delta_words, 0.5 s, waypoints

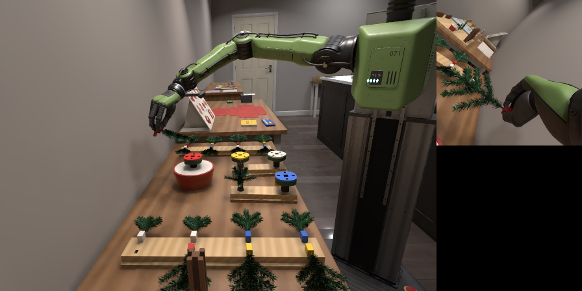R -215 200 805, -36 91 -21, -33 -34 -88, 9, tips 15 36 124, 23 59 125, 5 59 125, -10 43 56. Base. Camera 1170, -2 32 95, 100 5 0

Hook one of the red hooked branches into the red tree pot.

R right 1 up 1 near 3 tipaway 0 close 9t501519493i499492497m500491496r500499500 B500500467
